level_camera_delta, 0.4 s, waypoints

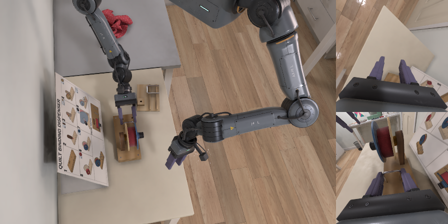R -68 1232 648, 18 42 -89, -98 0 -19, 49. L 125 1146 425, -26 91 -33, -78 -40 -48, 42. Base. Camera 1299, 8 87 49, 100 -9 0

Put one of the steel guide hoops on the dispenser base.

R500513500500500500490 L500500500 B500500500
